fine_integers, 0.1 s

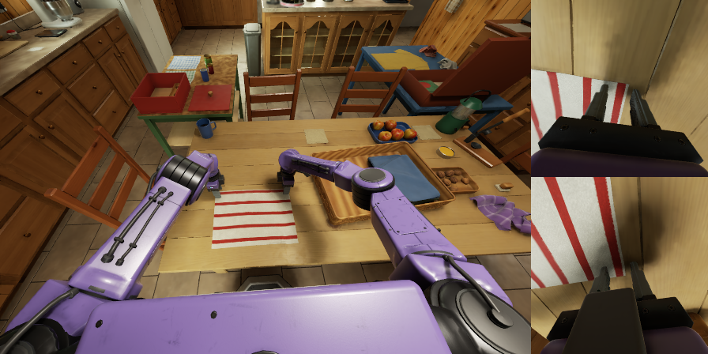R 571 -133 19, -6 0 -100, 100 0 -6, 40. L 572 201 18, -6 0 -100, 100 0 -6, 40. Base. Camera 122 -4 783, 57 -4 -82, -6 -100 0
57150,-13287,1950,-21904,-21910,697,3965,57228,20134,1826,-21868,-21939,697,4026,0,0,0

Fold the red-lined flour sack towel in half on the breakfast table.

57163,-13287,1332,-21923,-21914,681,3965,57240,20134,1208,-21880,-21952,677,4026,2,0,4
